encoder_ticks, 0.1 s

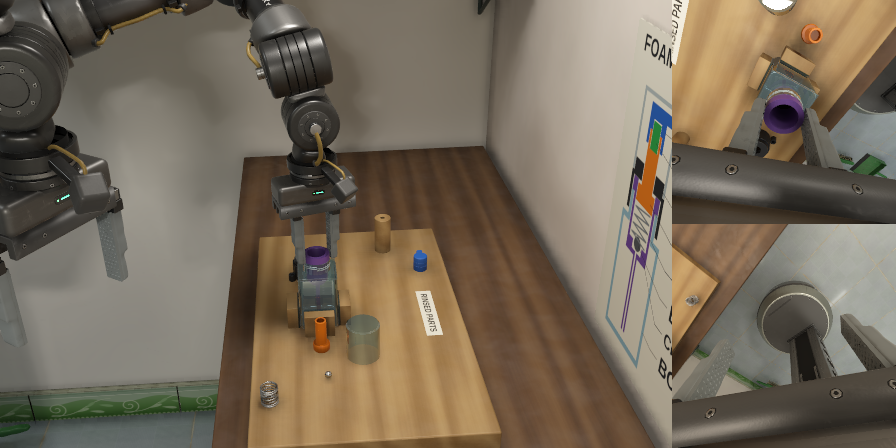R joints 149 25 -122 136 -50 34 -137, 360 -180 343, 0 0 -100, -42 -91 0, 110. L joints 110 30 -124 105 -63 11 98, 522 246 149, 0 0 -100, -90 -43 0, 38. Torso joints 703. Base. Camera 682 -754 738, -11 87 -47, 99 11 -3
3741,2329,656,3592,1484,2436,489,110,3301,2385,641,3238,1329,2176,3164,38,703,0,0,2048

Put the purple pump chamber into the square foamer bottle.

3741,2329,656,3592,1484,2436,489,110,3301,2384,641,3238,1330,2176,3158,52,703,0,0,2048
